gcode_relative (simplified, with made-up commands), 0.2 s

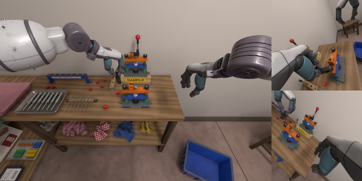R 585 -249 245, 0 0 -100, 99 17 0, 37, tips 21 30 153, 33 87 154, 9 87 155. L 721 106 236, 5 -5 -100, -62 78 -7, 4, tips 21 -44 153, 34 -69 155, 9 -67 154. Base. Head 0 46. Camera 214 0 620, 69 0 -72, 0 -100 0

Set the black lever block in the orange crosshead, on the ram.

T1 G91 G1 X0.0 Y0.0 Z0.0 A0.0 B0.0 C0.0 S37.1
T2 G91 G1 X-0.9 Y-15.0 Z7.4 A0.3 B0.2 C-10.9 S0.0
